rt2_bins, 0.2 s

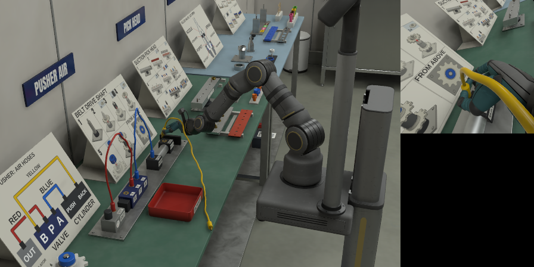R 643 -151 94, 88 29 -38, 22 -95 -21, 3, tips 14 27 91, 16 49 92, 5 38 53. Camera -166 1662 1058, 30 -84 -44, -94 -33 -2

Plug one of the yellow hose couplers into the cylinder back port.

0 128 128 128 128 128 128 255 128 128 128 128 128 128 128 128 128
